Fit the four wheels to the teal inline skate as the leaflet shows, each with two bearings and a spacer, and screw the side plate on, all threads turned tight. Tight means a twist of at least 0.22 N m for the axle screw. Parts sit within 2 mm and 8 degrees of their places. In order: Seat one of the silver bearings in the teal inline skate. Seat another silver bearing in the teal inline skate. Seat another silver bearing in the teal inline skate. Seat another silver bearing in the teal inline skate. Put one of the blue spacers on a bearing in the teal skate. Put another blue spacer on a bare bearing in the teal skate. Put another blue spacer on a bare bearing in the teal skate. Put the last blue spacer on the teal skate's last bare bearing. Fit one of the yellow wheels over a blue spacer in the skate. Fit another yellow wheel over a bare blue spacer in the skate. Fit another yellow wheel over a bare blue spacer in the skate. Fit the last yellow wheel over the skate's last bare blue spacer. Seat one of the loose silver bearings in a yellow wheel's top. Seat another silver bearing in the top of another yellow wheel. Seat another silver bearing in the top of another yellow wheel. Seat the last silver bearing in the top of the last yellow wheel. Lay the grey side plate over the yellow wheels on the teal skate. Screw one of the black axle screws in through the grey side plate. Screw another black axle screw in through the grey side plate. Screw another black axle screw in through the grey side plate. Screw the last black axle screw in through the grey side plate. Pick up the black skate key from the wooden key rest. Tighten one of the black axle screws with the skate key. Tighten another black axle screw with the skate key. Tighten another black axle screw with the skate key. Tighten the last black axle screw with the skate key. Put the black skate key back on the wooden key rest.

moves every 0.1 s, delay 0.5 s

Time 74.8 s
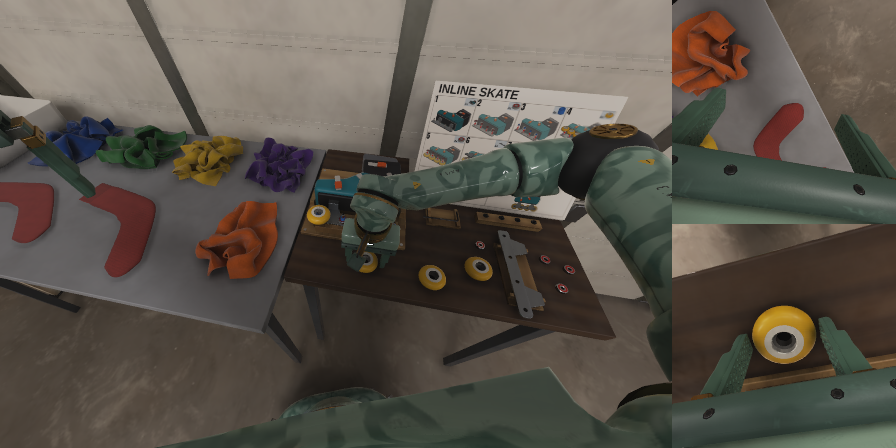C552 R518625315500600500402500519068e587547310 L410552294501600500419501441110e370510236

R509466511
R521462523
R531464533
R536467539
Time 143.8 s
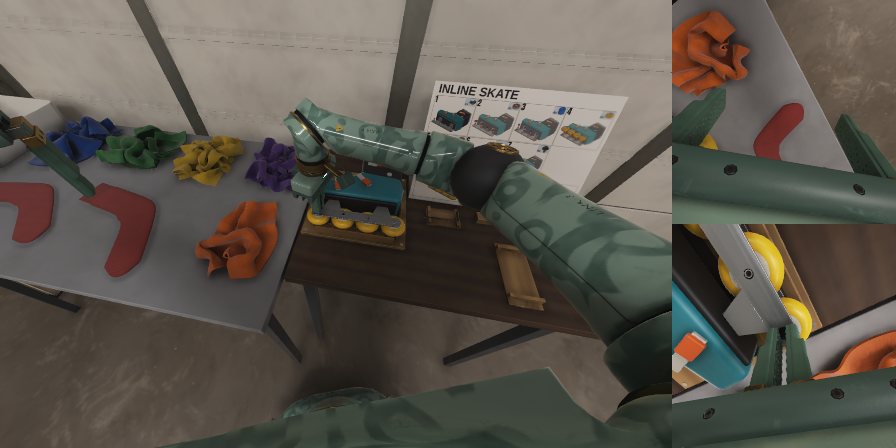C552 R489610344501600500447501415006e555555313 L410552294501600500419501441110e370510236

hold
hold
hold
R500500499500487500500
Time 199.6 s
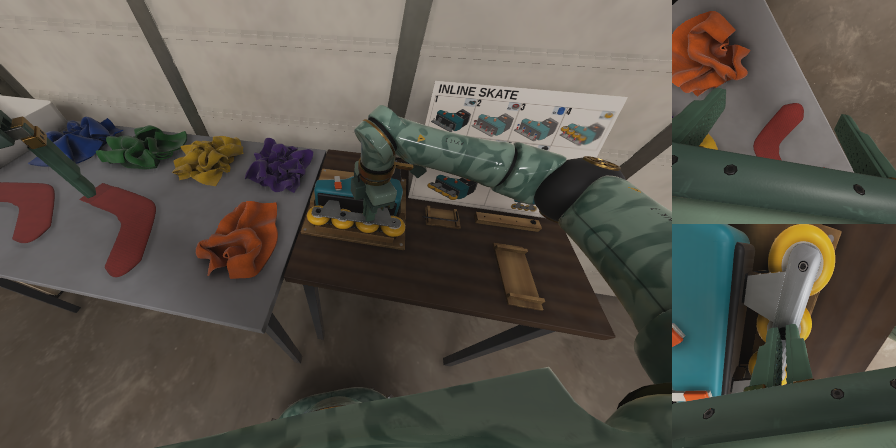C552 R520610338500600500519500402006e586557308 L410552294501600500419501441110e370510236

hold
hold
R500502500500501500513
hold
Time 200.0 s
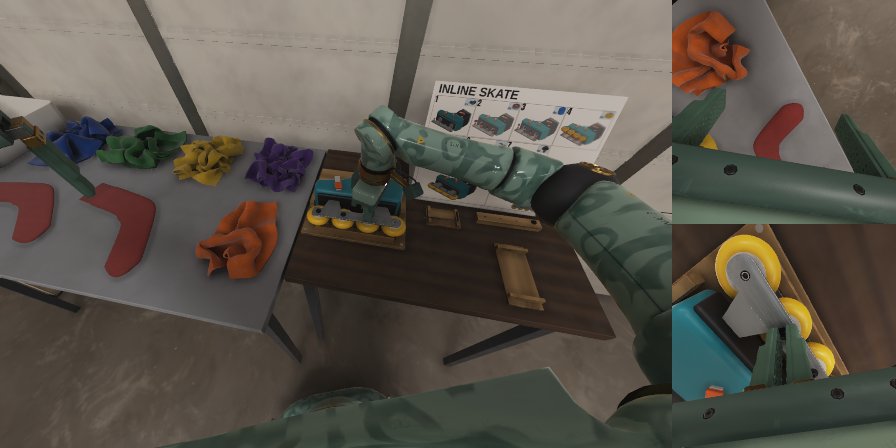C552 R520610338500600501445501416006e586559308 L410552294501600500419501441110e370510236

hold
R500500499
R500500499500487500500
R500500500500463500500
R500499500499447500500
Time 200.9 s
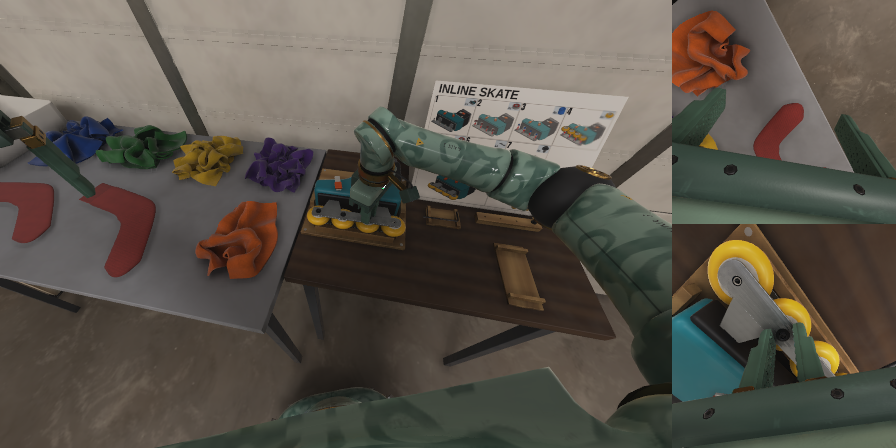C552 R520610338500600500446500416019e586560307 L410552294501600500419501441110e370510236

R500499499499441500500
R500499499499441500500
R500499499500441500500
R501499500500441500500
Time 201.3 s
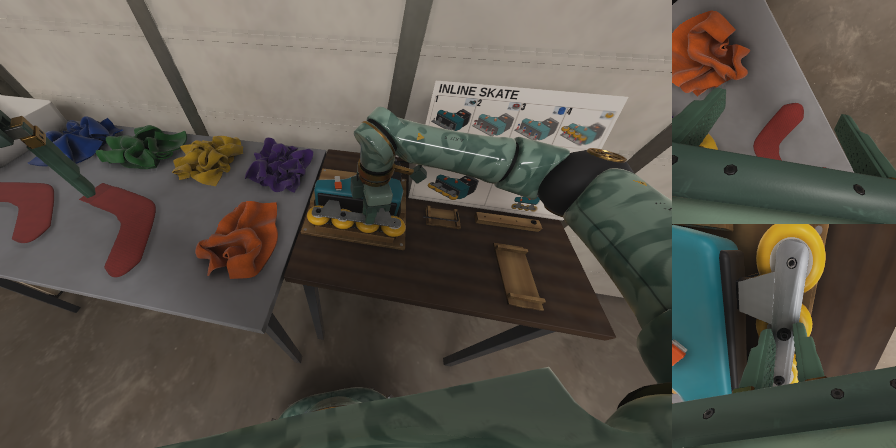C552 R520610338500600500525500403019e587554309 L410552294501600500419501441110e370510236

R500499500500441500500
R500499500499441500500
R500499499499440499500
R500499500500441500500
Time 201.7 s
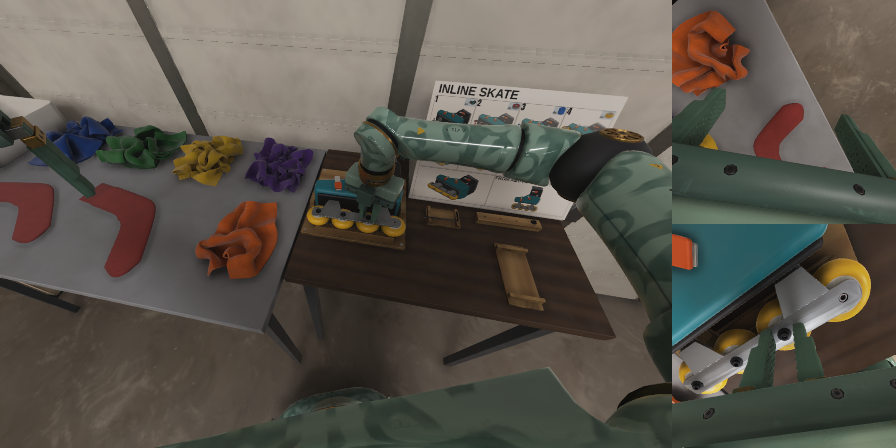C552 R520610338500600500590500457019e587548310 L410552294501600500419501441110e370510236

R500499500500441500500
R500499499500441500500
R500499499499441500500
R500499499499440500500
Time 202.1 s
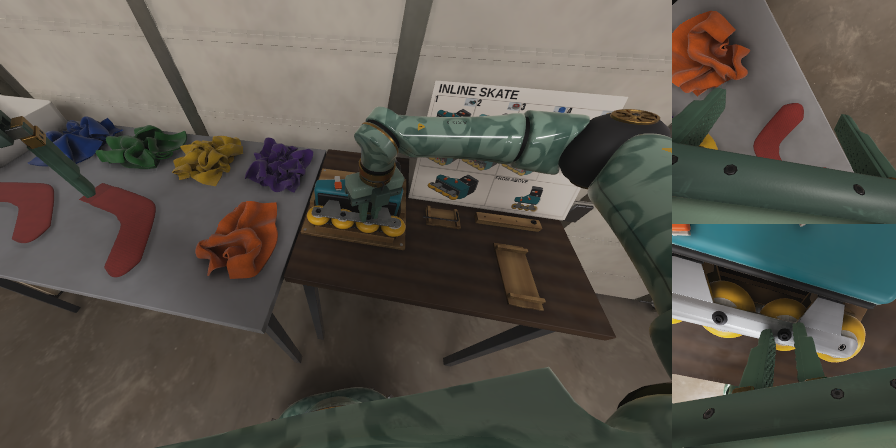C552 R520610338500600500591500541019e587542311 L410552294501600500419501441110e370510236

R500499500500440500500
R500499500500440500500
R500499500500441499500
R500499499500441499500
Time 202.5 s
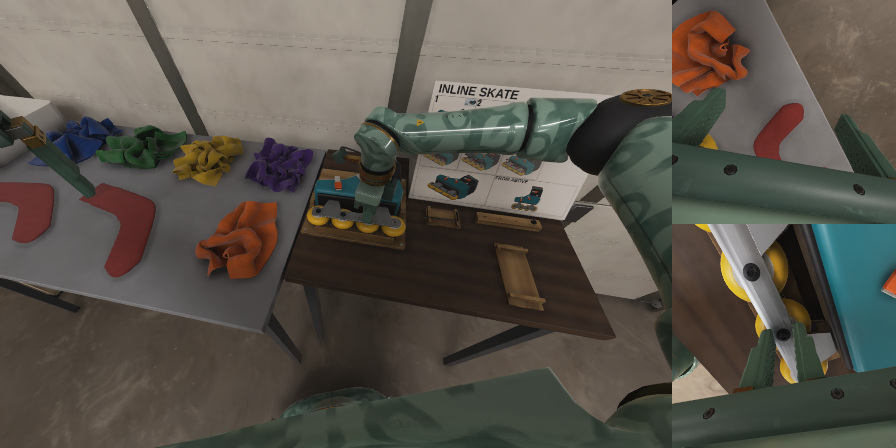C552 R520610338500600500527500596019e586537312 L410552294501600500419501441110e370510236

R501499499499441500500
R501499499499453500500
R500499500500476500500
hold
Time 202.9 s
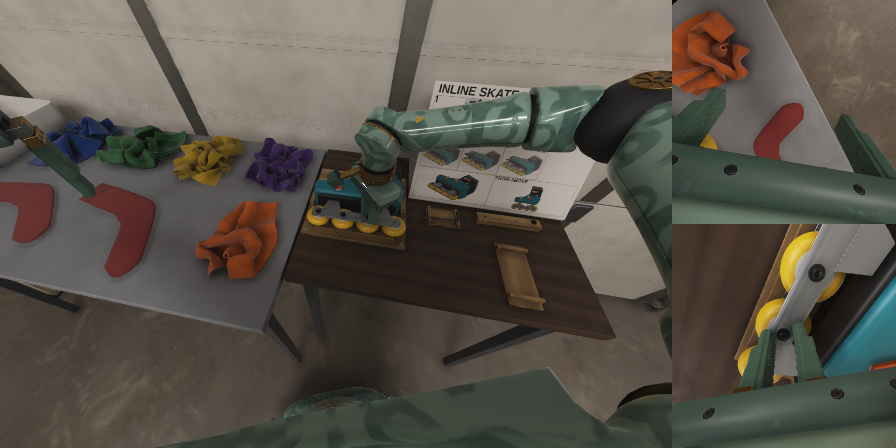C552 R520610338500600500443500582019e585533312 L410552294501600500419501441110e370510236

hold
hold
R500500499500500500481
hold
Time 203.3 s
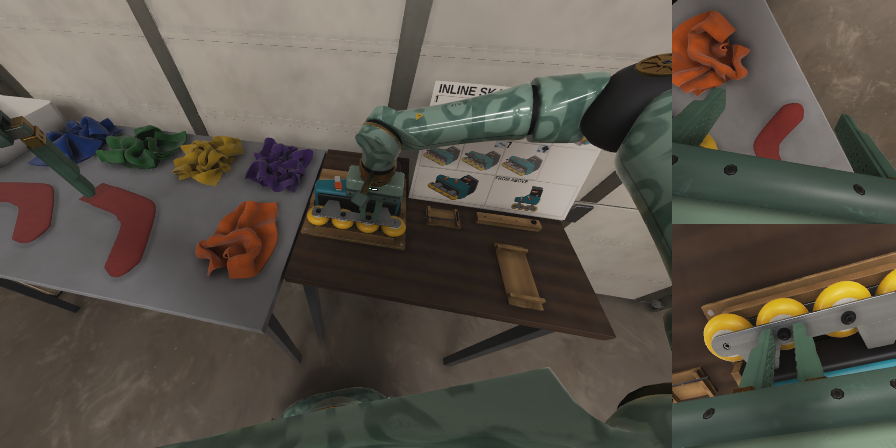C552 R520610338500600500401500516019e584529312 L410552294501600500419501441110e370510236

R500500500
hold
R500500500500513500500
R500500500500536500500
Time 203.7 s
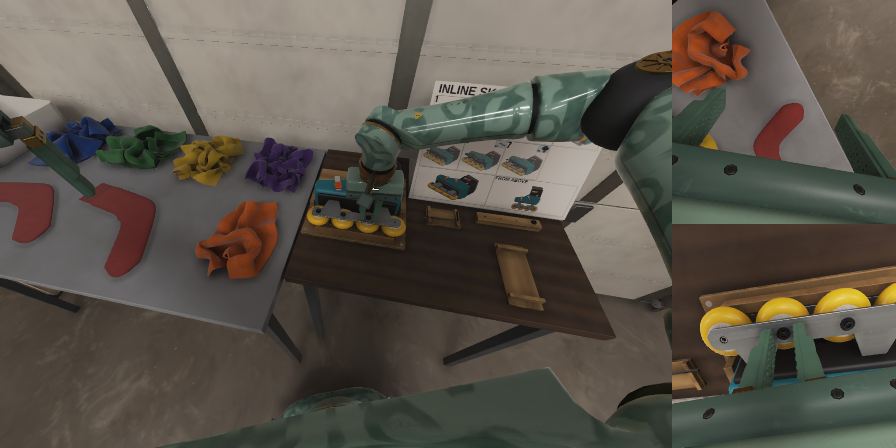C552 R520610338500600500401500511018e584529312 L410552294501600500419501441110e370510236

R500500500500553500500
R500500500501560500500
R500500500501559501500
R500500500501560501500
R501500500501560501500
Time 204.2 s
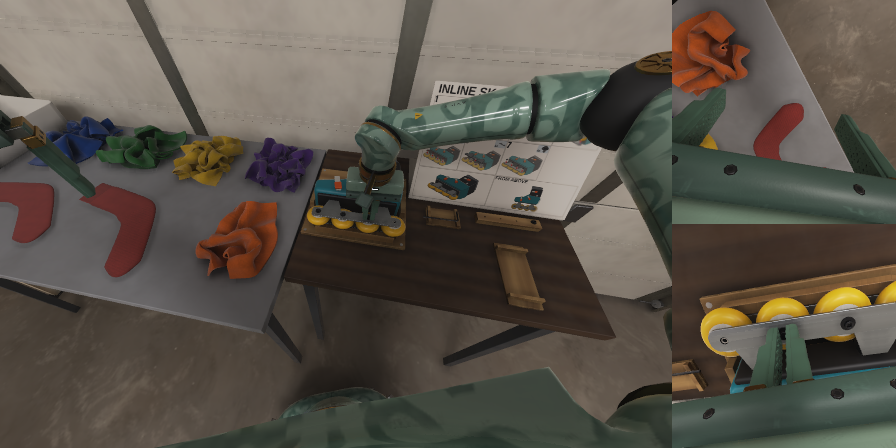C552 R520610338500600500402500518006e584529312 L410552294501600500419501441110e370510236

R500500500501559500500
R500501499500560500500
R500501499500559500500
R500501499501560501500
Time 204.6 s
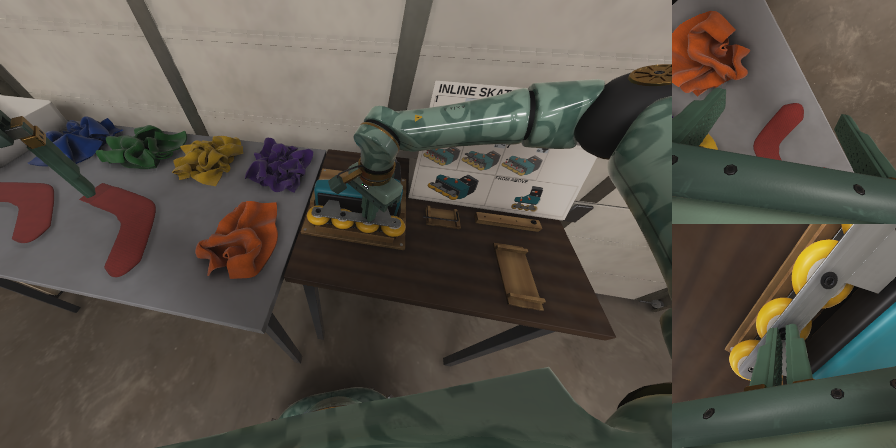C552 R520610338500600500445500584006e585533312 L410552294501600500419501441110e370510236

R500501499501560500500
R500501499500559500500
R500501499500560500500
R500501499501559501500
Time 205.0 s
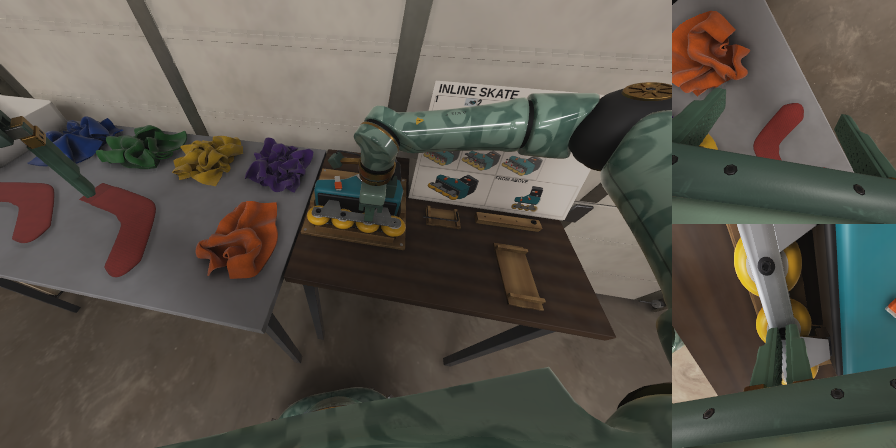C552 R520610338501600500529500596006e586537312 L410552294501600500419501441110e370510236

R500501499501559500500
R500501499500559500500e500517497
R500501499500560500500
R500501499501560501500
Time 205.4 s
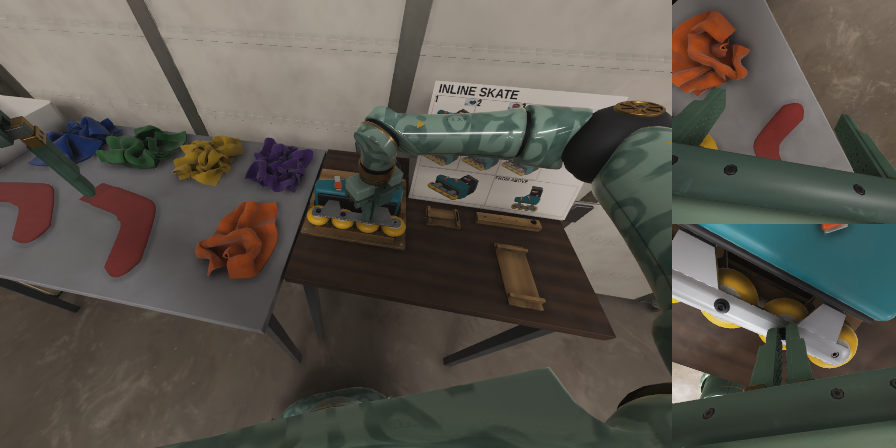C552 R520610338501600500592500539006e586541311 L410552294501600500419501441110e370510236

R500501499501559501500
R500501499500559501500
R500501499500560500500
R500501499500560500500
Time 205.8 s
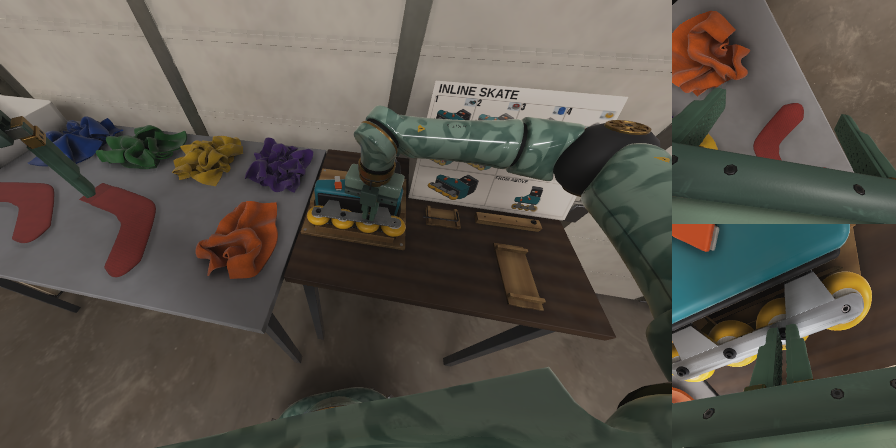C552 R520610338501600500589499455006e587547310 L410552294501600500419501441110e370510236

R499501499500559501500
R499501499500546501500
R499501499500523500500
R499501499500506500500
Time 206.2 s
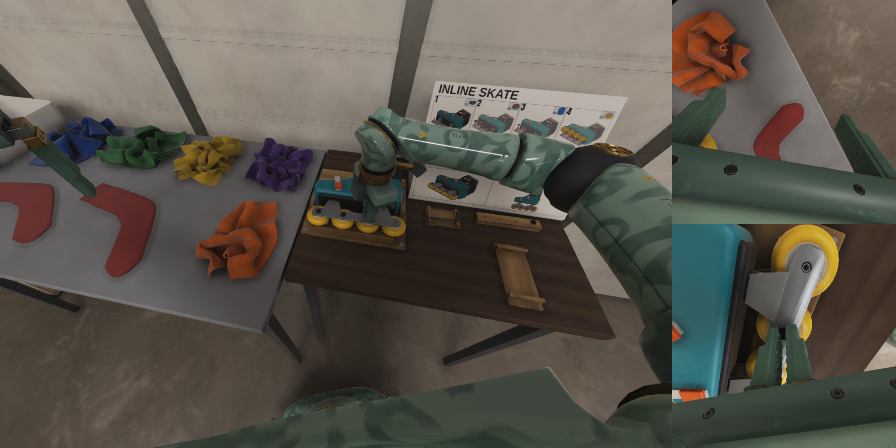C552 R520610338500600500523500403006e587554309 L410553294501600500419501441110e370510236

hold
hold
R500501499500499500513
hold
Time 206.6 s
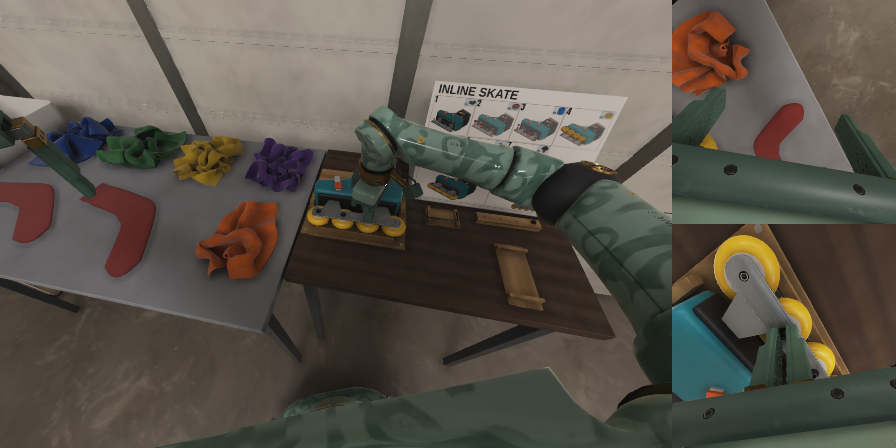C552 R520610338500600500445500416006e586559307 L410553294501600500419501441110e370510236

hold
hold
R500500499500487500500
R500500500500464500500
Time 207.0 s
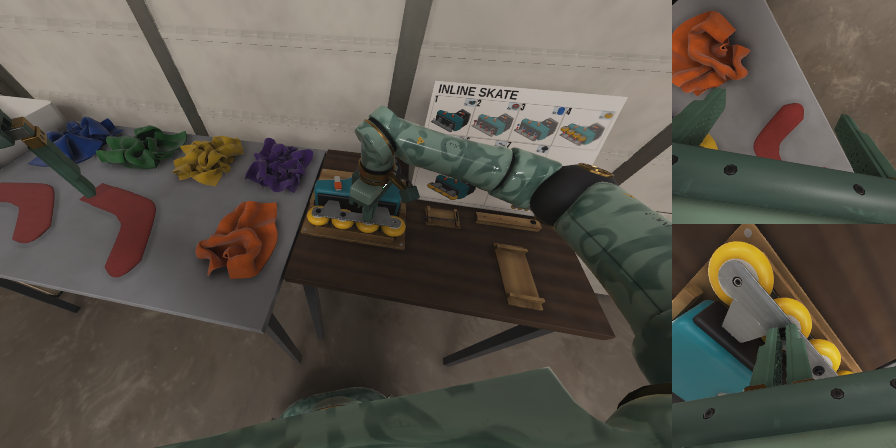C552 R520610338500600500440500420006e586560307 L410553294501600500419501441110e369510236

R500499500499447500500
R500499500499441500500
R500499500500441500500
R500499499500441500500
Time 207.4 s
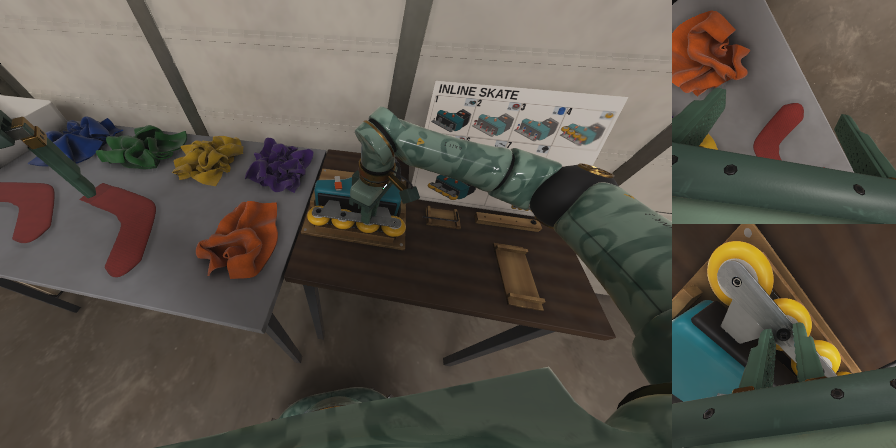C552 R520610338500600500441500419019e586560307 L410553294501600500419501441110e370510236

R500499499499441500500
R500499500499440500500
R500499500500441500500
R501499500500441500500
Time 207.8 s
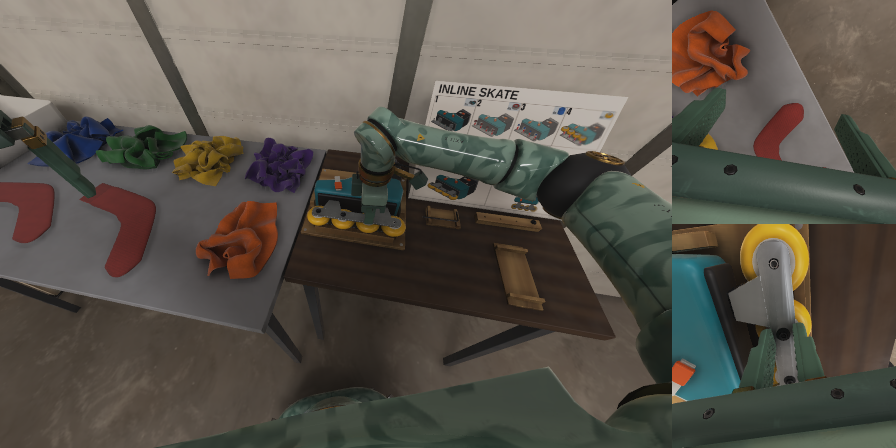C552 R520611338500600500503500400019e587555309 L410553294501600500419501441110e370510236

R501499500500440500500
R500499500500441500500
R500499500500440500500
R500499499500441499500
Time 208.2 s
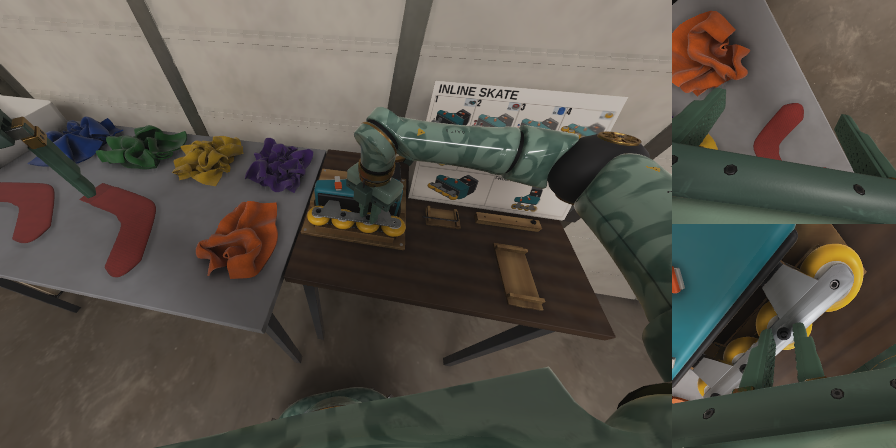C552 R520611338500600499579500439019e587549310 L410553294501600500419501441110e370510236

R500499499499441499500
R500499499499441500500
R500499500499441500500
R500499500500440500500
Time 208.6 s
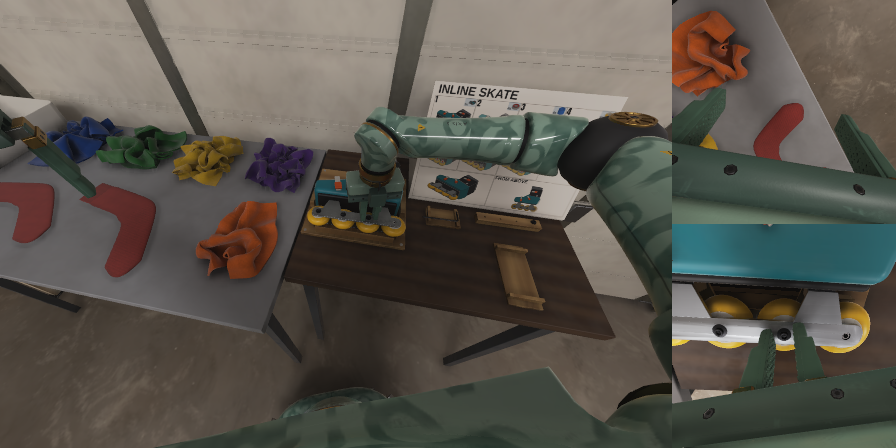C552 R520610338500600500598500521019e587543311 L410553294501600500419501441110e370510236

R500499500500440500500
R500499499499441500500
R500499499499441500500
R500499500500440500500
